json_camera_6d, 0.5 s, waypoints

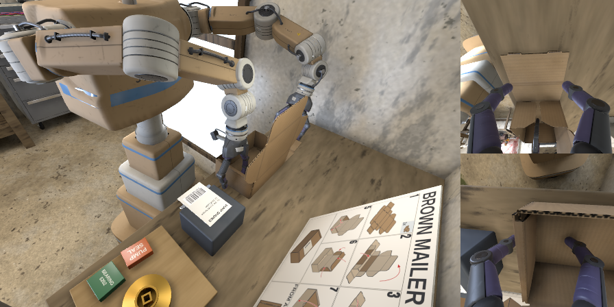R 8 77 665, -5 84 54, 63 -39 67, 78, tips 0 -39 145, 0 56 148. L 222 -87 839, -29 87 40, 76 46 -45, 85, tips 0 51 146, 0 -51 147. Base. Camera 1357, 7 -75 -65
{"right": {"position": [0.008, 0.077, 0.665], "rotation": [-0.775, -0.375, 0.510, 0.630, -0.388, 0.673], "gripper": 0.078, "thumb": [0.000, -0.039, 0.145], "index": [0.000, 0.056, 0.148]}, "left": {"position": [0.222, -0.087, 0.839], "rotation": [0.577, -0.174, 0.798, 0.763, 0.462, -0.451], "gripper": 0.085, "thumb": [0.000, 0.051, 0.146], "index": [0.000, -0.051, 0.147]}, "base": [0.000, 0.000, 0.000]}

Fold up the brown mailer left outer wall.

{"right": {"position": [0.005, 0.084, 0.673], "rotation": [-0.777, -0.374, 0.507, 0.624, -0.350, 0.699], "gripper": 0.058, "thumb": [0.000, -0.039, 0.145], "index": [0.000, 0.039, 0.147]}, "left": {"position": [0.219, -0.092, 0.834], "rotation": [0.587, -0.202, 0.784, 0.763, 0.461, -0.453], "gripper": 0.084, "thumb": [0.000, 0.050, 0.146], "index": [0.000, -0.050, 0.147]}, "base": [0.000, 0.000, 0.000]}
